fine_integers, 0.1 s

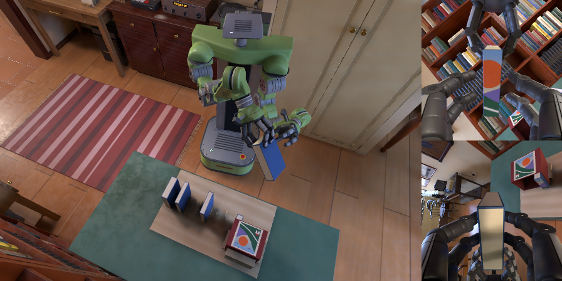R 601 182 433, 55 56 -63, -6 -72 -69, 27, tips 18 -21 146, 18 22 146, -18 22 146, -18 -21 146. L 537 245 372, 84 -41 35, -7 -73 -68, 46, tips 18 31 146, 18 -31 147, -18 -31 147, -18 31 146. Base. Camera 1097 122 1199, -51 -14 -85, -24 97 -1
60124,18223,43319,-23090,3471,-6590,2711,1841,-2139,14602,1842,2173,14590,-1842,2178,14587,-1842,-2136,14603,53689,24524,37246,-13205,9648,-23244,4561,1835,3085,14637,1842,-3077,14665,-1842,-3070,14651,-1842,3069,14639,0,0,0

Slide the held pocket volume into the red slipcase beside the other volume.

60073,18189,43446,-23029,3476,-6593,1224,1842,673,13256,1842,-1795,12323,-1842,-1727,12483,-1842,1689,12501,55286,23589,38087,-13206,9630,-23251,4565,1835,3091,14635,1842,-3083,14660,-1842,-3077,14646,-1842,3076,14633,-2,5,4
